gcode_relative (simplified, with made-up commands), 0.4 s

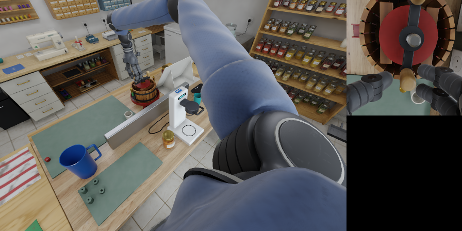R 930 -544 243, -5 1 -100, -100 -2 5, 33, tips 0 -28 176, 15 28 178, -15 28 178. Base. Head -47 46. Camera 114 -67 805, 47 -50 -72, -73 -68 0

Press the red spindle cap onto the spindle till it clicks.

G91 G1 X-0.3 Y7.7 Z30.6 A0.0 B0.0 C0.0 S35.3
M100 (thumb) 0.0 -1.7 -0.1
M100 (index) 0.0 1.5 0.1
